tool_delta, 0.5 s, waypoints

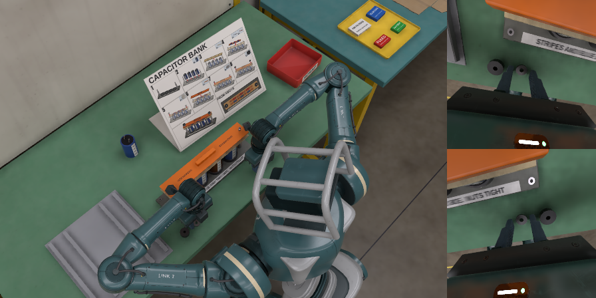R 103 1374 777, 0 100 0, 70 0 71, 34. L -108 1373 572, -1 100 0, 71 1 70, 34. Base. Camera 1394, -1 85 52, 100 1 0

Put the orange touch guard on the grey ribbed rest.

R501501405500500500500 L522528400501500500538 B500500500
